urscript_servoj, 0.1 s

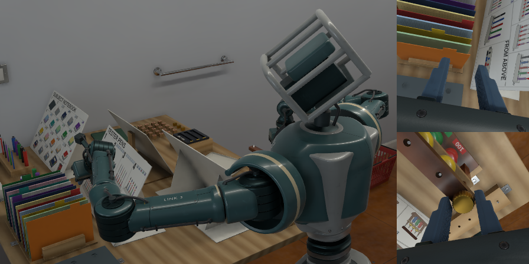R joints 77 83 -87 103 -94 81 -117, 388 -453 179, -1 0 -100, -68 -73 1, 31. L joints 80 51 -78 89 67 -52 -155, 651 243 290, 68 -23 -70, -31 -95 1, 35. Torso joints 492. Base. Camera -472 1038 994, 60 -70 -38, -76 -65 -1
servoj([1.3435, 1.4559, -1.5148, 1.7977, -1.6338, 1.4180, -2.0449]) # right
rq_move(183) # right
servoj([1.4011, 0.8821, -1.3598, 1.5479, 1.1641, -0.9004, -2.7088]) # left
rq_move(175) # left
set_torso([0.492])
set_base([0.000, 0.000, 0.0000])

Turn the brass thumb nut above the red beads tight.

servoj([1.3429, 1.4561, -1.5140, 1.7981, -1.6341, 1.4182, -2.0620]) # right
